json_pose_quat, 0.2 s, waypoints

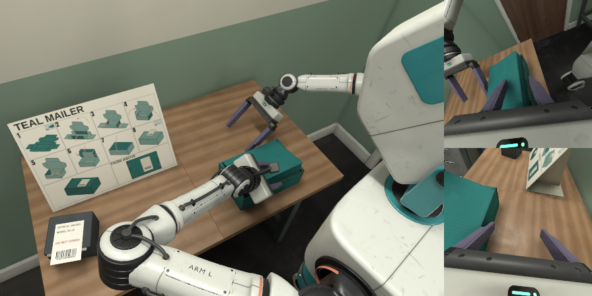R 591 -119 59, 13 69 -71, 98 -19 0, 128. L 374 -58 117, 7 -74 -67, -94 18 -30, 60. Base. Camera 93 413 890, 46 -42 -78, -63 -77 4
{"right": {"position": [0.591, -0.119, 0.059], "rotation": [0.244, -0.712, -0.589, -0.294], "gripper": 0.128}, "left": {"position": [0.374, -0.058, 0.117], "rotation": [0.204, 0.536, -0.740, 0.350], "gripper": 0.060}, "base": [0.000, 0.000, 0.000]}

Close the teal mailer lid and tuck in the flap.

{"right": {"position": [0.592, -0.119, 0.060], "rotation": [0.242, -0.714, -0.588, -0.292]}, "left": {"position": [0.372, -0.058, 0.094], "rotation": [0.273, 0.581, -0.718, 0.268]}, "base": [0.000, 0.000, 0.001]}
